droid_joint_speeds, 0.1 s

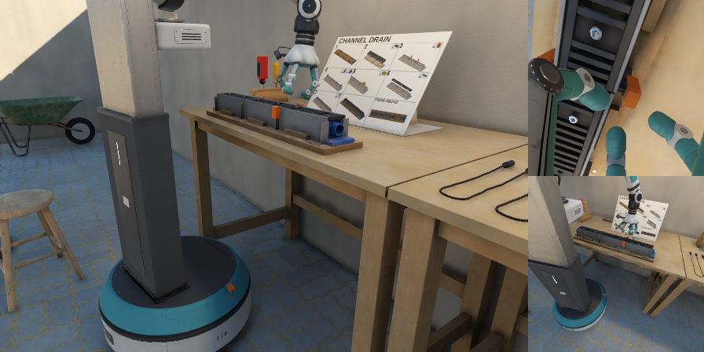R joints 60 37 113 -11 36 -4, 266 -412 967, -14 3 -99, 68 -73 -12, 39, tips 0 -22 133, 113 -36 129, 23 32 143, -13 17 133, -112 -37 130. Torso joints 823. Base. Camera -572 -1151 1100, 64 69 -34, 73 -69 -1

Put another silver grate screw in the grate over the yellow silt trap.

[-0.04, 0.03, 0.00, -0.15, 0.00, 0.16, 0.75, 0.000, 0.000, 0.000, 0.000, 0.000, 0.000, 0.011, 0.012, 0.011, 0.000, 0.000, 0.000, 0.000, 0.000, 0.000, 0.000, 0.000, 0.000, 0.00]
